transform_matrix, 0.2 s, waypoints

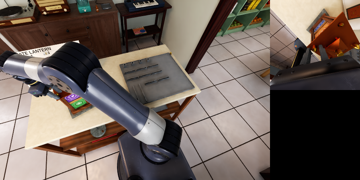R 435 401 233, -5 -20 -98, 96 -27 1, 30. Base. Camera 7 132 757, 52 -18 -84, -33 -94 0
matrix: 0.261 0.964 -0.049 0.435 0.943 -0.266 -0.198 0.401 -0.204 0.005 -0.979 0.233; gripper: 0.030
base: 0.000 0.000 0.000

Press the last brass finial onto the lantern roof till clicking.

matrix: 0.260 0.964 -0.049 0.436 0.944 -0.265 -0.196 0.400 -0.202 0.005 -0.979 0.257
